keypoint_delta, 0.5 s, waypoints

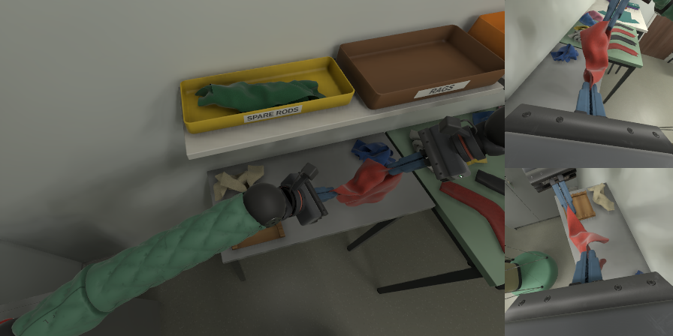R 321 483 291, -64 76 7, -9 -16 98, 2. L 178 537 255, 80 48 34, 37 5 -93, 2. Base. Camera 748, -2 85 52, 100 3 0

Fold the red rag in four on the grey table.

R483559500467467492468470483 L503407502463549497467548489 B500500500
